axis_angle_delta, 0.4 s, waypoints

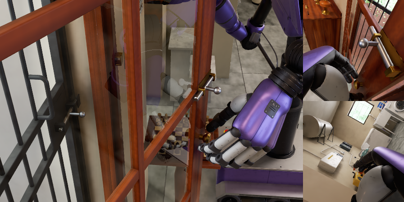R 719 -89 1162, 42 89 16, 91 -42 -4, 168, tips 26 -18 216, 37 182 218, 7 183 219, -22 184 213, -49 181 180. L 462 878 1026, 60 -33 -73, -20 -95 26, 52, tips 26 -43 217, 36 -122 219, 7 -120 219, -22 -121 213, -48 -125 191. Camera 531 1722 1701, 10 -83 -55, -99 -11 -1

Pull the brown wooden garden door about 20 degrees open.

right position: 0.0 0.0 0.0
left position: -0.8 0.4 0.0; gripper: 5.2; thumb: 0.0 0.0 0.0; index: 0.0 0.0 0.0; middle: 0.0 0.0 0.0; ring: 0.0 -0.1 0.0; little: 0.0 -0.1 0.0
